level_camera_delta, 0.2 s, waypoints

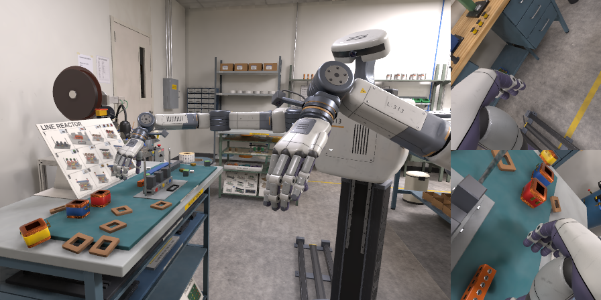R -369 296 1081, -12 99 4, -28 0 -96, 75, tips 15 2 124, 21 92 125, 4 92 125, -12 93 122, -28 94 107. L 119 163 488, 0 100 0, 68 0 74, 96, tips 15 12 123, 21 -106 124, 4 -106 125, -13 -107 122, -28 -104 102. Base. Camera 1223, 0 18 98, 100 -2 0

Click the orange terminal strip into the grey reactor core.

R513489510500499499497t500501500i500498500m500498500r500498500l500498501 L500500500
